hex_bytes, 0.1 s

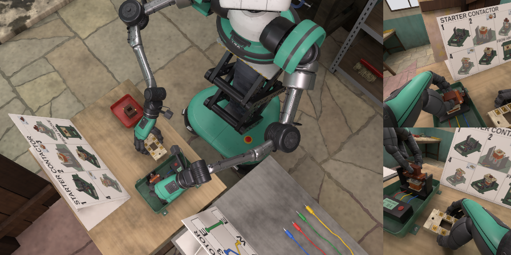R -166 1394 532, 27 91 -31, -76 0 -65, 51, tips 16 13 124, 21 79 125, 4 79 125, -13 79 122, -27 78 109. L -131 1309 362, -29 89 35, 77 0 64, 17, tips 16 -30 124, 24 -62 125, 7 -62 125, -10 -43 56, -22 -42 51. Base. Camera 2217, -1 92 40, 100 1 0

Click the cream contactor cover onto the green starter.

800800800800800800A418068357D78007DF7EF7FF7E07FB7FF7EC8018007E8800800800800800800800CC68038198038047E78008027E9801800800800800800800800800800
